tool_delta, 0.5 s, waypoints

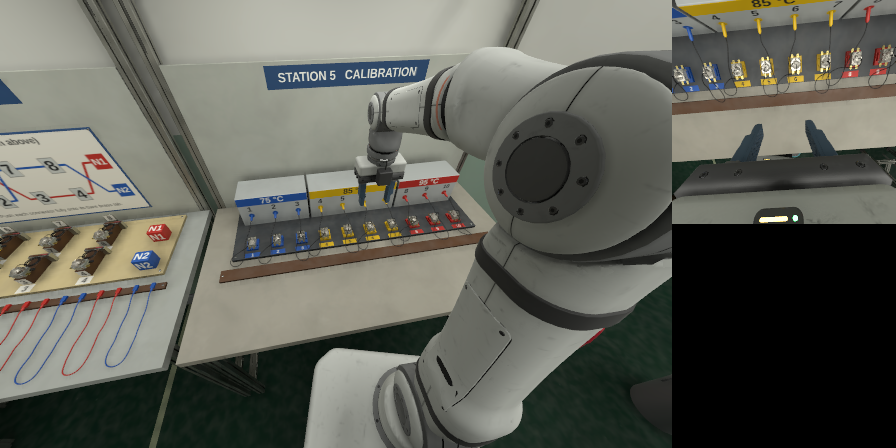R 103 390 467, 0 100 2, 98 0 18, 60. Base. Head 5 46. Camera 637, 0 72 69, 100 0 0

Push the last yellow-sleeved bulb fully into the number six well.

R486496486500498500500 B500500500
